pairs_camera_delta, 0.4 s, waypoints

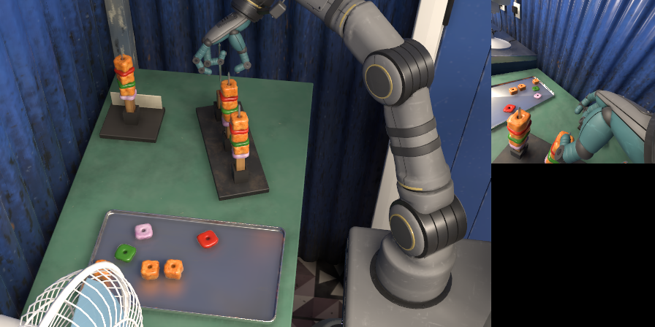R -41 -162 1273, 6 92 40, -99 10 -9, 26, tips 13 13 91, 13 66 91, 6 37 61. Base. Camera 1814, 0 -68 -74

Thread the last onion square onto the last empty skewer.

position x=-87 y=+138 z=-23 rotation rx=-0.1 ry=+5.8 rz=+6.4 thumb thumb_x=+0 thumb_y=+0 thumb_z=+0 index index_x=+0 index_y=+0 index_z=+0 middle middle_x=+0 middle_y=+0 middle_z=+0 | base forward=+0 left=+0 turn_left=+0.0
